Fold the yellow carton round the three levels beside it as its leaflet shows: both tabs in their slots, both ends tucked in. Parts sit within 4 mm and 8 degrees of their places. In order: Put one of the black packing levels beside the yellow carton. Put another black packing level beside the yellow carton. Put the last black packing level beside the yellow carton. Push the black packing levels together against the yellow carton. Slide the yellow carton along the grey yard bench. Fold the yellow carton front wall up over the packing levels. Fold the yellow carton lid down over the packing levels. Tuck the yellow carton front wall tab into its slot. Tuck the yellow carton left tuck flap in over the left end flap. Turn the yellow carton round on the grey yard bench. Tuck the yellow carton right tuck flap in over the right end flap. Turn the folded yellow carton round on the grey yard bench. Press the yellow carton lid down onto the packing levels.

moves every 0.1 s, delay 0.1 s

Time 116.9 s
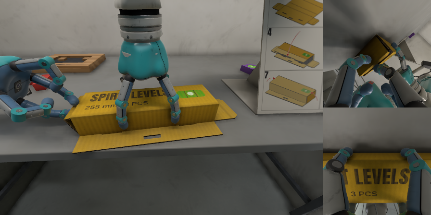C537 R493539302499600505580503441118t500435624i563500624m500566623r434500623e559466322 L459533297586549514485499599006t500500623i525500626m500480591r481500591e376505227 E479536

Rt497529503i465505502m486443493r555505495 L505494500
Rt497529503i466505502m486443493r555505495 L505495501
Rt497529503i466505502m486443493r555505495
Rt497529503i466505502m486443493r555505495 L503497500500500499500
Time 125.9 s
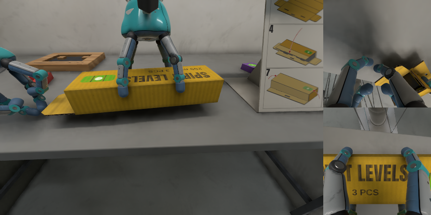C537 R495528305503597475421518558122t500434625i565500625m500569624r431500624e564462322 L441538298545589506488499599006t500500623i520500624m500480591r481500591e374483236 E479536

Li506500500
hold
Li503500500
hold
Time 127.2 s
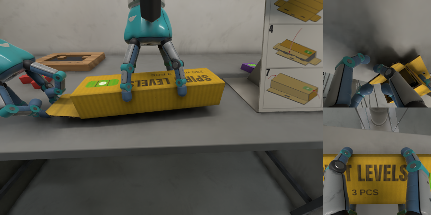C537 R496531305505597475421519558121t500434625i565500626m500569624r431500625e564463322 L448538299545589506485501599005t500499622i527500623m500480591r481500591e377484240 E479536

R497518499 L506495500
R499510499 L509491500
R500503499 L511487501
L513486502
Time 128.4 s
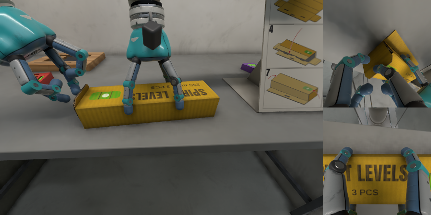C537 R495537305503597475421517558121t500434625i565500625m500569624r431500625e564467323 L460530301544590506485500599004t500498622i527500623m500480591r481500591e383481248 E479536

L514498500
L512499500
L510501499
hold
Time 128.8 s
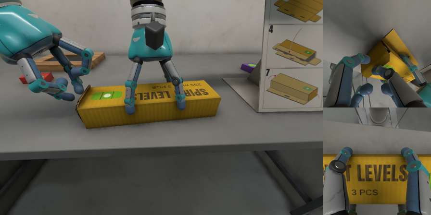C537 R496537305503597475420517558121t500434625i565500625m500569624r431500625e565467323 L462530301544590506485500599001t500495619i527500623m500480591r481500591e385481250 E479536

hold
L510501499500500498500
L512500499
L513500499
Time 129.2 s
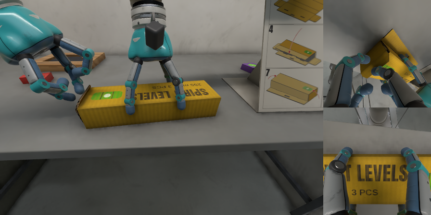C537 R496537305503597475420517558121t500434625i565500625m500569624r431500625e565467323 L462530302544590507485500599000t500494619i527500623m500480591r481500591e385481250 E479536

L513500499
R497501498499500499500
L499499499i499500500
L495497499
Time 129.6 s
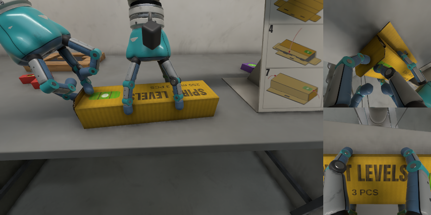C537 R495537305503597475420517558121t500434625i565500625m500569624r432500625e564467323 L465530301545589506486500599006t500500623i527500623m500480591r481500591e386481251 E479536

Ri457500500m500453501 L489494498
L484493497i498500500
L481494496
L478496496500500497500i497500500
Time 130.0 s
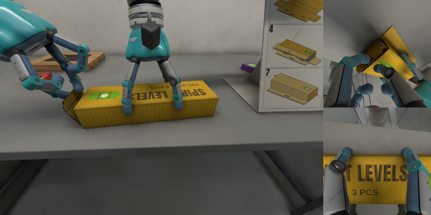C537 R495537305503597475420517558121t500434625i564500625m500569624r432500625e564467323 L460528301545589506485500599006t500500623i527500623m500480591r481500591e383480249 E479536

L475497496501500495500i499500500
L474502496501500494500i501500500
L477505496501500495500
L486504497
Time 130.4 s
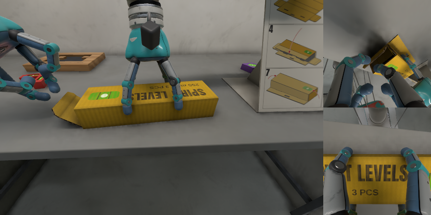C537 R495537305503597475420517558121t500434625i564500625m500569624r432500625e563467323 L450528299551585507485500599006t500500623i526500623m500480591r481500591e377482240 E479536

hold
hold
hold
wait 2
L504503500500500499500
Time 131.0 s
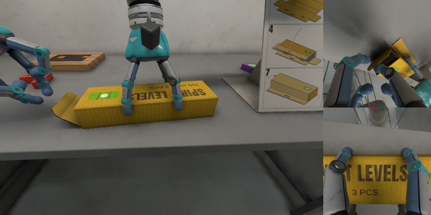C537 R495537305503597475420517558121t500434625i564500625m500569624r432500625e563467323 L447529299552585508485500599006t500500623i526500623m500480591r481500591e375483237 E479536

L508507501500500498500
L508508501
L506505500
L505504500500500499500
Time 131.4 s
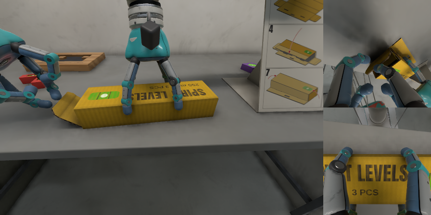C537 R495537305503597475420517558121t500434625i564500625m500569624r431500625e563467323 L450532299554584508485500599005t500499623i526500623m500480591r481500591e376485238 E479536

L506505499500500498500
L508505499500500497500
L511504498500501497500
L511503499500501496500
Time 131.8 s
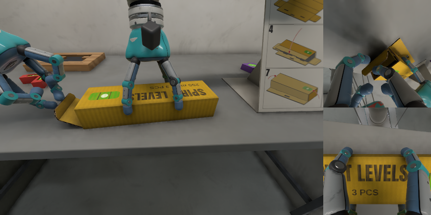C537 R495537305503597475420517558121t500434625i564500625m500569624r431500625e564467323 L452533300556582508485500599002t500497621i526500623m500480591r481500591e376486239 E479536

L510502499501500493500
L509501500501500491500
L508500500502500489500
L507500500502500486500
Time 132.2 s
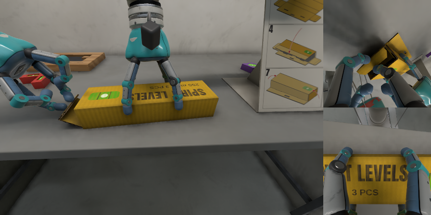C537 R495537305503597475420517558121t500434625i564500625m500569624r432500625e563467323 L456534300565576509486500599004t500498622i526500623m500480591r481500591e377490238 E479536

L505500499502500485500
L505501499502500485500
L505500500502500485500
L503500500502500486500
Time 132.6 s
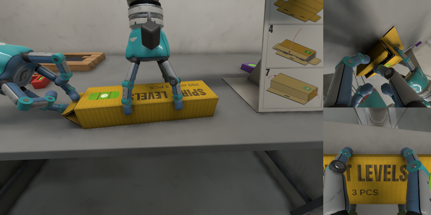C537 R495537305503597475420517558121t500434625i564500625m500569624r431500625e563467323 L458533300579560511486500599004t500499622i527500623m500480591r481500591e377499233 E479536

L502500500502500489500
L502500499501500493500
hold
Li499500500
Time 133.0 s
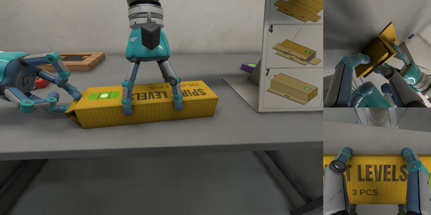C537 R495537305503597475420517558121t500434625i564500625m500569624r431500625e563467323 L459533300587548512486500599005t500499622i527500623m500480591r481500591e378506230 E479536

hold
Li491500500
Li492500500
Li494500500
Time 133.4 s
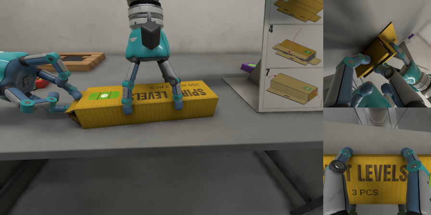C537 R495537305503597475420517558121t500434625i564500625m500569624r431500625e563467323 L459533300587548512486500599005t500499622i525500624m500480591r481500591e378506230 E479536

hold
hold
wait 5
L501497500
L502494500
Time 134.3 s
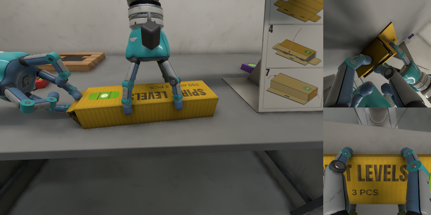C537 R495537305503597475420517558121t500434625i564500625m500569624r431500625e563467323 L459533300587548512486500599005t500499622i524500624m500480591r481500591e378506230 E479536

L503492500
L504492500
L505494500
L505495500
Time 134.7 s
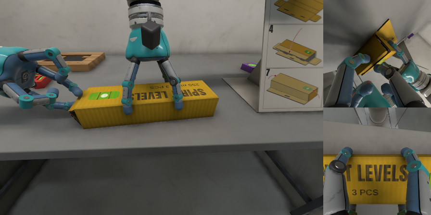C537 R495537305503597475420517558121t500434625i564500625m500569624r432500625e564467323 L460531301587549512486500599006t500500623i528500625m500480591r481500591e378505230 E479536

hold
L503497500
hold
Ri457501501r546501502
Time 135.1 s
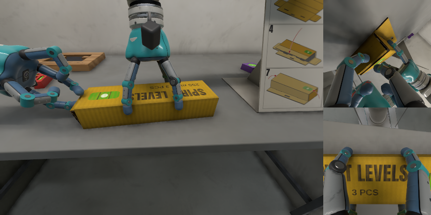C537 R495537305503597475420517558121t500434625i564500625m500569624r431500625e564467323 L460531301586549512486500599006t500500623i528500626m500480591r481500591e378504231 E479536

Rt500524503i462501502m500458503r541501503
Rt500519503i471501503m500466504r533501504 Li495500499
Rt500514503i477501503m500472504r527501504
R500501498t500512503i481501504m500476505r522501505
R501501497t500510502i483501503m500479504r519501504
R501501496t500509502i485501503m500482504r517501504
R501502495t500508502i487501503m500483504r515501504 L503498501i497500499
Rt500507502i488501503m500484504r514501504 L502498502
Ri489501503m500485504r514501504 L502498503
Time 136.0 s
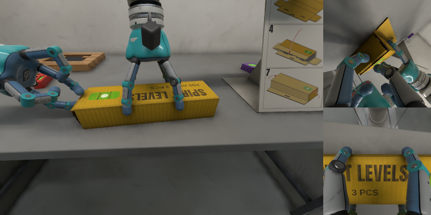C537 R495537304503597475421517558123t500433625i566500625m500570624r430500624e564467323 L460531301587549512486501599006t500500623i529500626m500480591r481500591e379504231 E479536

Rt500506502i489501503r513501504
Ri490501503m500486504r513501503
Ri490501503r512501503 Li497500500
hold
Rt500505501i492501502m500490503r509501502
R500500498t500502500i497500501m500497501r503500501 L499498498
R500499499500499499500t500499500i501500500m500501500r500500501 L497498496
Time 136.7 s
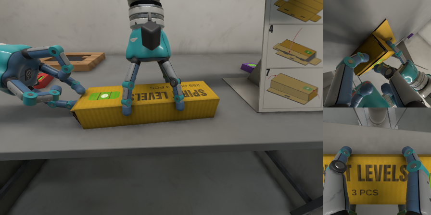C537 R495537304503597475421517558124t500432625i567500625m500570624r430500624e564467323 L460531302587549512486501599006t500500623i530500626m500480591r481500591e379504232 E479536

R500498498505499500500 L497499496
R501498498510500501500m500499500r501500500 L498499498
R501499498512500501500r502500500
R500499499512500501500i498500501
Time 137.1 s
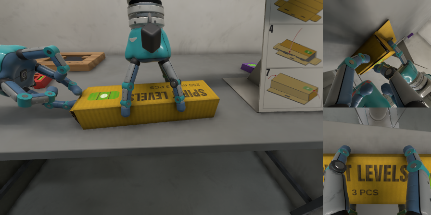C537 R495537304502598482420513559126t500430624i570500625m500572624r429500624e564465323 L460531301587548512486500599006t500500623i527500626m500480591r481500591e378505230 E479536

R500499498512500502500t500502501i497500501m500499501
R500499498513500502500i496500501
R501500498513500502500t500503501i495500502r501500501
R500501498513500501500
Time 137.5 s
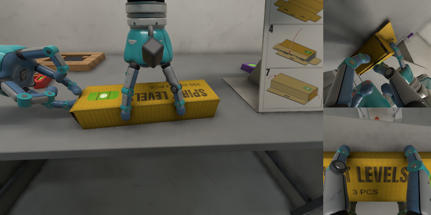C537 R495536304500600499420500561126t500429624i570500624m500572624r429500624e562462322 L459531301587548512486500599006t500500623i527500626m500480591r481500591e378505230 E479536

R500501499513500501500i494500502m500497501r502500501e489492498
R501501499513500502500t500504501i493500502
R501501499512500502500i492500502r503500501
R501501498511499501500t500503501m500497501r503500501
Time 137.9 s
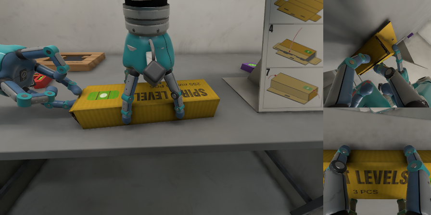C537 R495537304497598518421487560126t500431624i569500625m500572624r429500624e559458322 L459530301587548512486500599006t500500623i527500626m500480591r481500591e378504230 E479536

Ri494500502m500496501r504500501
R500500500503500500500
Rt500504502i493500503
Rm500496502
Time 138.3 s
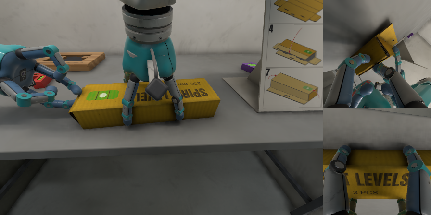C537 R495537304496596526421481558126t500430624i569500624m500571624r429500624e556458321 L459530301587548512486500599006t500500623i527500626m500480591r481500591e378504230 E479536

R500501501t500501501i498500501m500497501r502500501
R500502502499500500500t500504501i494500502m500491503r508500503
R500504502496500499500t500509502i488500503m500486504r514500504
R501504502495500499500t500511502i485500503m500485504r516500504
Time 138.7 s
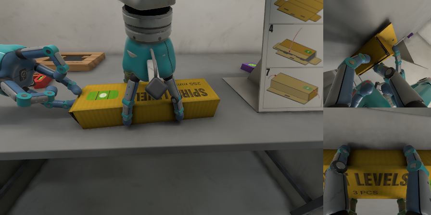C537 R495537304496597525421482558126t500430624i570500625m500570624r430500624e557458321 L459530301587548512486500599006t500500623i527500626m500480591r481500591e378504230 E479536

R501505502495500499500
R501504501497500499500r513500503 L502499500
L503499500
L504498500500501500500
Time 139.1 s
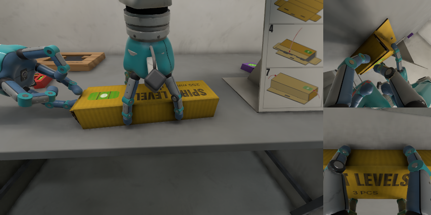C537 R495538305497598518420487559125t500431624i569500624m500569624r432500624e559459322 L460530301587548512486500599006t500500623i527500626m500480591r481500591e378504231 E479536

L504498500
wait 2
L503499500
hold
Rt500514503i479499504m501481504r518499504
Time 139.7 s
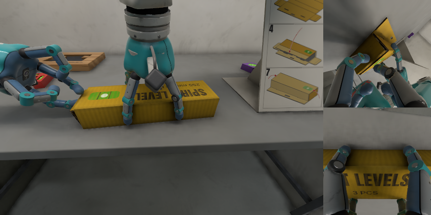C537 R495538305497598518421487559125t500431624i569500624m500569624r432500624e559459322 L460530301587549512487500599006t500500623i528500626m500480591r481500591e379504231 E479536

R501504499t500527504i459499503m501461503r538499503
R501505498t500541502i440499496m501442497r557499497
R501506497t500542501i439499495m502443496r557499496
R501506496i439499494m502445496r554499496
R501506496t500540501i440500495m500444495r556500495 L503499501
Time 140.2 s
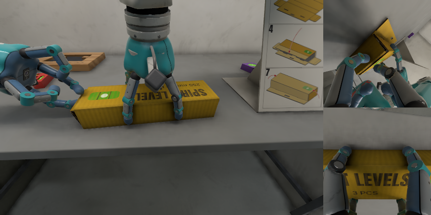C537 R495538305497598518421487559118t500432624i567500625m500564624r437500625e559459322 L460530301587549512487500599006t500500623i528500625m500480591r481500591e379504232 E479536

R501506495i441500495
hold
L502499500
hold
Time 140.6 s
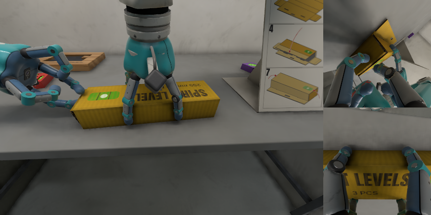C537 R495538304497598518421487559117t500433624i567500625m500564624r437500625e559459322 L460530301587549512487500599006t500500623i528500626m500480591r481500591e379504232 E479536

hold
L503498500
L505498500
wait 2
L503499499
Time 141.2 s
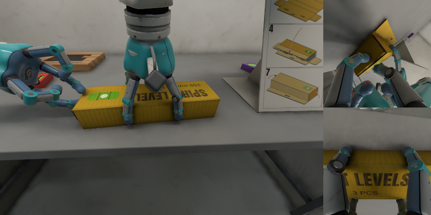C537 R495538304497598518421487560117t500433624i567500625m500564624r437500625e559459322 L461530302587549512487500599006t500500623i529500626m500480591r481500591e379504232 E479536

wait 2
R501506497t500536502i446500497m500449497r551500497
R501505498t500531503i453500500m500456500r543500500 L504499499
R500504499t500527504i459500502m500462502r538500502 L505499500
R500503500t500524504i463500503m500466503r533500503
Rt500522503i466500503m500469503r531500503 L504499499
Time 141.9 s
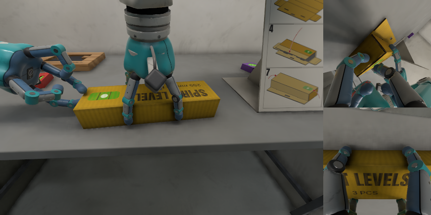C537 R495538304497598518421487560119t500432624i567500625m500564624r436500625e559459322 L461530302587549512487500599006t500500623i529500626m500480591r481500591e379504232 E479536

Rt500521504i468500504m500471504r529500504
Rt500520504i470500504m500472504r527500504
Rt500519504i471500504m500473504r527500504
Rt500518504i472500504m500474504r526500504 L501499498500500500500
Ri473500504 L489496497500501502500
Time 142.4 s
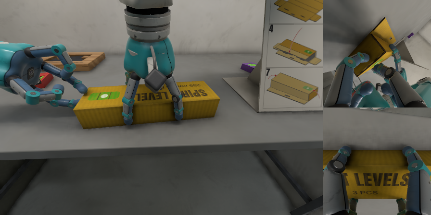C537 R495538304497598518421487560121t500431624i568500624m500566625r435500625e559459322 L462530302586549512486500599006t500500623i529500626m500480591r481500591e379504233 E479536

L475492495499501505500
Rm500475504r525500504 L468489495498500509500
L473488496498500512500
Rm499475504 L484492498
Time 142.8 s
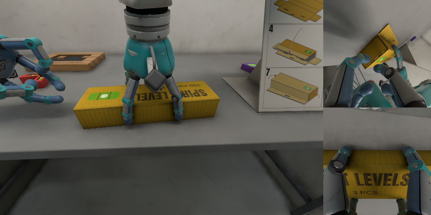C537 R495538304497598518421487559121t500431624i568500624m500566625r435500625e559459322 L451527300581557511487500599006t500500623i527500626m500480591r481500591e375499230 E479536

Rt500517504i474501504m499475504 L495497499500500503500
hold
hold
hold
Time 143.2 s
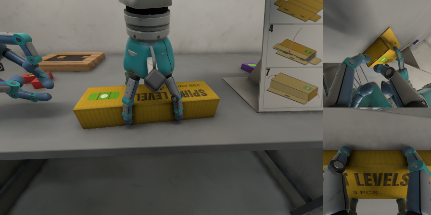C537 R495538304497598518421487559121t500431624i568500624m500566625r435500625e559459322 L449526300578562510487500599006t500500623i527500626m500480591r481500591e373495230 E479536

hold
Ri474501504m499475504r524501503
Ri474501504m499475504r524501503 L500499500
Ri474501504m499475504r524501503
Ri474501504m498475504r524501504
Ri474501504m498475504r524501504
Ri474501504m498475504r524501504
Rt500493497i506500498m500504499r496500499
Rt500492497i508500497m500505499r495500499
Rt500492497i509500496m500506498r495500498
Ri507500497m500504499r496500499
Ri503500499r498500500
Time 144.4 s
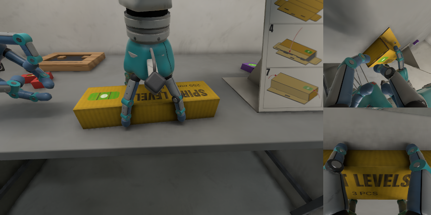C537 R495538304497598519421486559126t500424621i574500622m500571623r430500623e558459322 L449526300578562510487500599006t500500623i527500626m500480591r481500591e373495230 E479536

Rt500498499i500500501r501500501
Rt500499500i499500501m500499501r503500502
Rm500497502
hold
Rm500498501r500500501
Rt500502501m500500501r497500499
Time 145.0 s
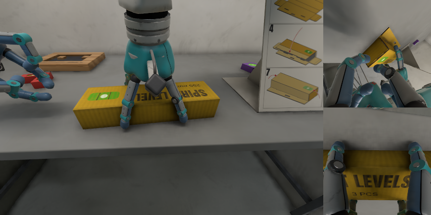C537 R495539304497598519420486559126t500421621i577500621m500574623r427500624e558460322 L449526300578562510487500599006t500500623i527500626m500480591r481500591e373495230 E479536

Rm500502499r494500497
hold
R500495499 L498497499
R501485499t500500499m500504498r496500498 L494494499500500502500
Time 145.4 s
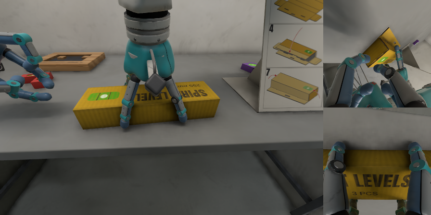C537 R495538304497598519420486559126t500422621i577500621m500578622r423500622e558460322 L449526300578562510487500599006t500500623i527500626m500480591r481500591e373495230 E479536

R500476499t500501500m500504498r496500498 L490490498500500504500
R500472499m500504498 L488486497500501505500
R499467497t500499500i501500500m500504498r496500498 L484485497499501506500
R496459495i501500499m500504498r497500498 L483484497499500506500
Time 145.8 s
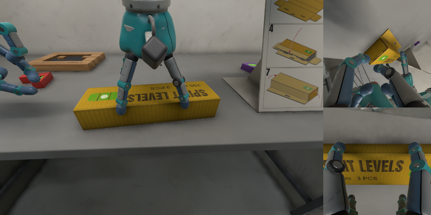C537 R495529304497598519420486559126t500423621i577500621m500580621r420500620e560454321 L444522299574566509487500599006t500500623i527500626m500480591r481500591e372491229 E479536

R494455492t500499499i501500499r496500498 L483484497499500506500
R493456489m500503498e497472492 L485485497500500505500
R494462490m500503498 L487488498500500504500
R495470492r497500498 L491490498500500503500
